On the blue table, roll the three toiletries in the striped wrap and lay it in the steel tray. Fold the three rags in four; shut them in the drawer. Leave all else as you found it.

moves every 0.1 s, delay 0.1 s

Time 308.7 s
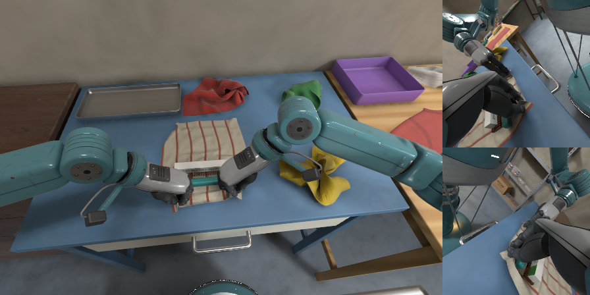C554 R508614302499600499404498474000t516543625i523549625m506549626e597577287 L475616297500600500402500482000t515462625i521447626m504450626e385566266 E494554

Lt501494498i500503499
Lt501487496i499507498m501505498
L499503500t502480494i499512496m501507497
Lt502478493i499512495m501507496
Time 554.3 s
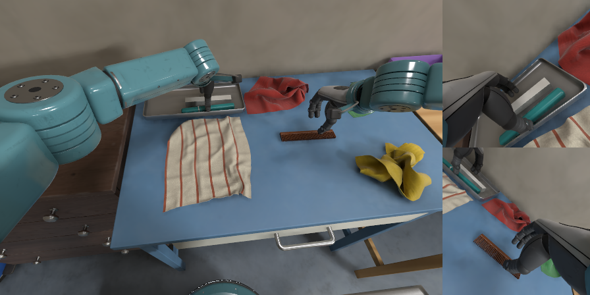C554 R565601345499600502491498600040t515519625i521574625m504574625e621525278 L489610379500600502514502401068t515495624i521412626m504412625e445550298 E494554

L500500500500500500500
Lt501499500
hold
hold
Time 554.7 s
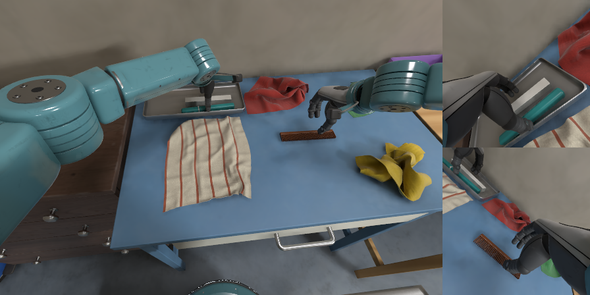C554 R565601345499600502491498600040t515519625i521574625m504574625e621525278 L489610379500600502514502401068t515495624i521412626m504412625e446550298 E494554

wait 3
Lt500499500
L500501501501501500500
L500501502
L500502503
L500502504t500498500
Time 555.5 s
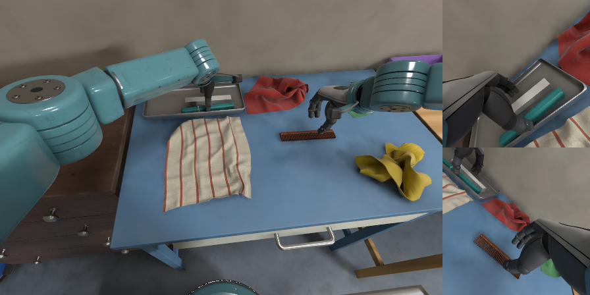C554 R565601345499600502491498600040t515519625i521574625m504574625e621525278 L489610379500600503513503401068t515495624i521412626m504412625e445550298 E494554

L500502504
L500503503
L500502503
L500502502t500501500
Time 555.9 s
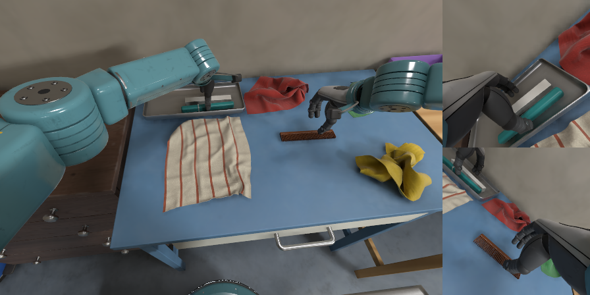C554 R565601345499600502491498600040t515519625i521574625m504574625e621525278 L489611381500600503513503401067t515494624i521412626m504412625e448550298 E494554

L500502502t500501500
L500503503
L500503503
L500503502
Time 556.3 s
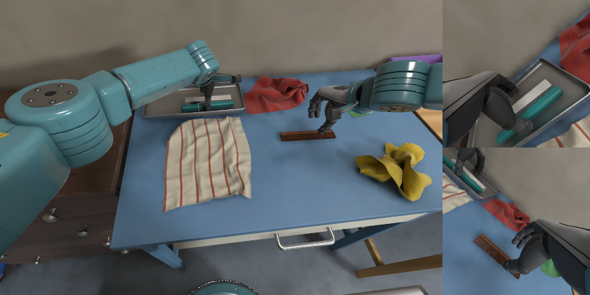C554 R565601345499600502491498600040t515519625i521574625m504574625e621525278 L489612382500600503513503401067t515495624i521412626m504412625e449551298 E494554

L500503502
hold
L500501501
hold
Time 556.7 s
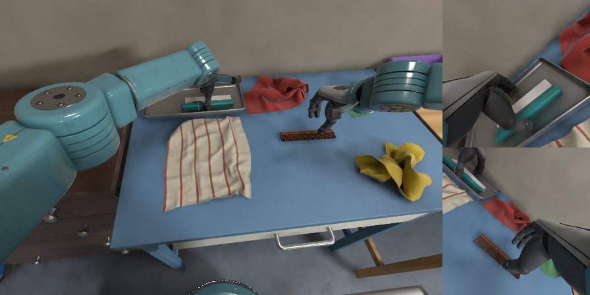C554 R565601345499600502491498600040t515519625i521574625m504574625e621525278 L489613383500600503513503401067t515495624i521412626m504412625e451552297 E494554

L500501500
hold
hold
Lt500497500m500503500
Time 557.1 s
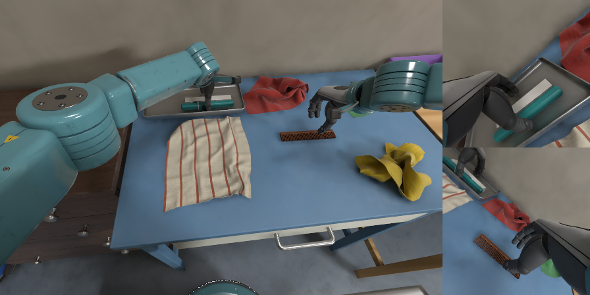C554 R565601345499600502491498600040t515519625i521574625m504574625e621525278 L489613383500600503513503401067t515495624i521412626m504412625e452552297 E494554

Lt500494500i500502499m500505500
L500500499500501500500m500505500
L500501498t500495500i500503500m500505500
Lt500495500i500506500m500505500
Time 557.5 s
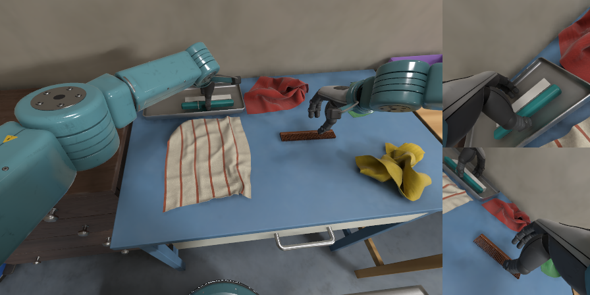C554 R565601345499600502491498600040t515519625i521574625m504574625e621525278 L489613382500600503512503401059t515490624i521414625m504417625e451552297 E494554

L499501499m500505500
L500501499t500496500i500505500m500505500
L500501499500501499500t500496500i500505500m500505500
L500501498t500496500i500505500m500505500
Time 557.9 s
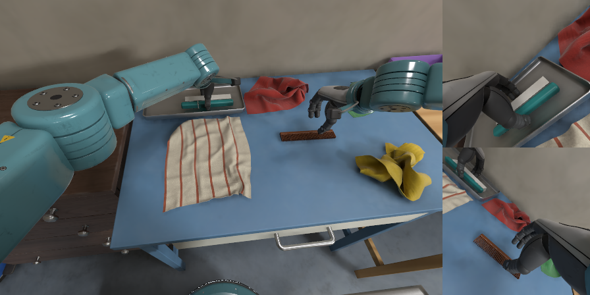C554 R565601345499600502491498600040t515519625i521574625m504574625e621525278 L489614382500600503512503401048t515485624i521421625m504423625e450552297 E494554

Lt500496500i500505500m500505500
L500501499t500496500i500505500m500505500
L500501499500501500500t500496500i500505500m500505500
Lt500501500i500505500m500501500
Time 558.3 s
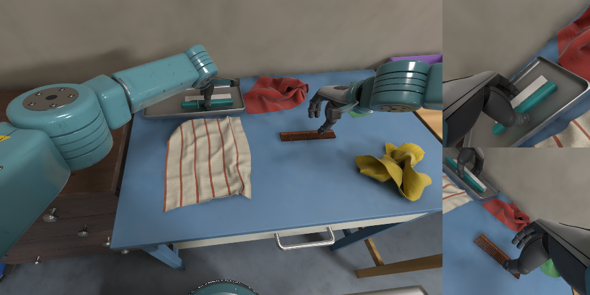C554 R565601345499600502491498600040t515519625i521574625m504574625e621525278 L489614381500600503511503401039t515482624i521427625m504428626e448552297 E494554

L500501499i500505500
Lt500497500i500501500m500502499
Lt500491499i500501499m500503499
Lt501488498i500503499m500504499
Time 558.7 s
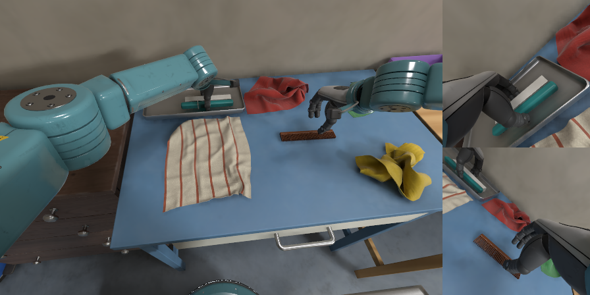C554 R565601345499600502491498600040t515519625i521574625m504574625e621525278 L489614381500600503510503401037t515482625i521430626m504429625e448552298 E494554

Li500504499
Li500505499m500505499
Lt500491499
Li499506499
hold
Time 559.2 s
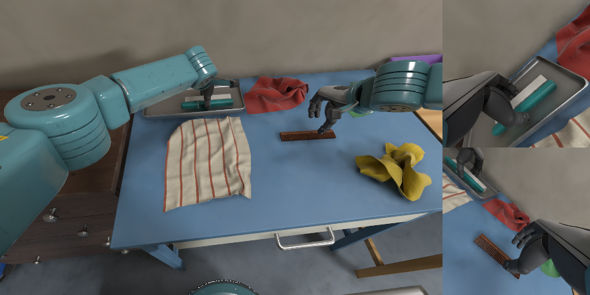C554 R565601345499600502491498600040t515519625i521574625m504574625e621525278 L489614381500600503510503401035t515480624i521430625m504430626e448552298 E494554

hold
Li500505499
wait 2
L501499500
L501498499
L500496499500500501500
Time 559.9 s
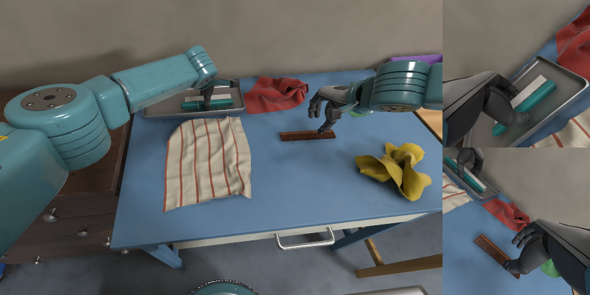C554 R565601345499600502491498600040t515519625i521574625m504574625e621525278 L489614381500600503510503401035t515480624i521430625m504430626e448552298 E494554

L499495500
L501494500
L501494499499500500500
L500494498
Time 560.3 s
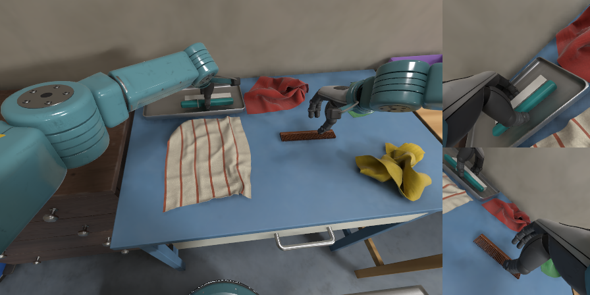C554 R565601345499600502491498600040t515519625i521574625m504574625e621525278 L489612381500600503510503401035t515481625i521430625m504430626e447551298 E494554

L500493496
L500491494
L499490493t500490498
L500491492
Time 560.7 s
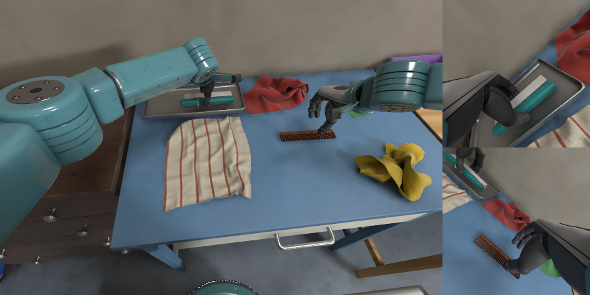C554 R565601345499600502491498600040t515519625i521574625m504574625e621525278 L489609379499600502511502401035t515481625i521430625m504430626e444550298 E494554

L500491492
L500492493
L499494495
hold
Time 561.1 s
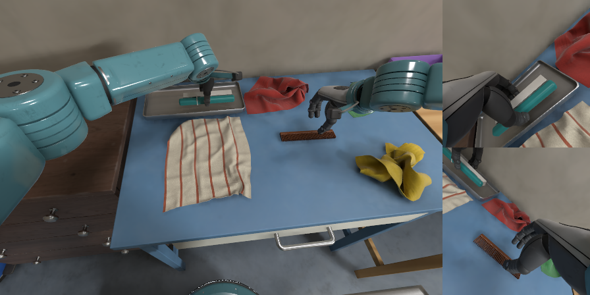C554 R565601345499600502491498600040t515519625i521574625m504574625e621525278 L489606376499600502511502401035t515480624i521430625m504430626e440548299 E494554

hold
hold
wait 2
Lt499490498
hold
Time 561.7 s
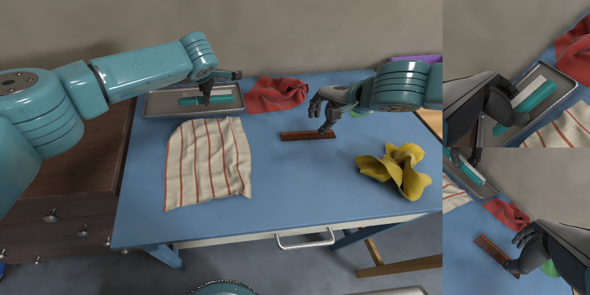C554 R565601345499600502491498600040t515519625i521574625m504574625e621525278 L489605375500600502511502401035t515480624i521430625m504430626e439548299 E494554

hold
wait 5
Lt501491498
hold
hold
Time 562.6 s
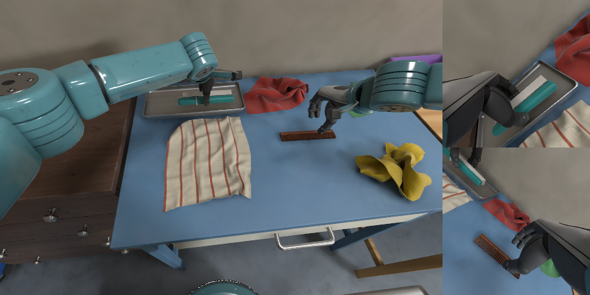C554 R565601345499600502491498600040t515519625i521574625m504574625e621525278 L489605375499600502510502401035t515480624i521430625m504430626e439548299 E494554

Lt500490499
hold
hold
hold
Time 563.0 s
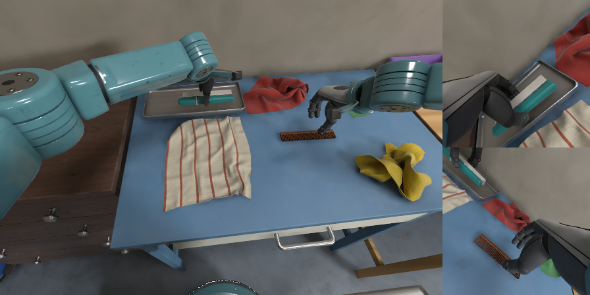C554 R565601345499600502491498600040t515519625i521574625m504574625e621525278 L489605375499600502510502401035t515480624i521430625m504430626e439548299 E494554

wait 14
Lm501505498
hold
hold
hold
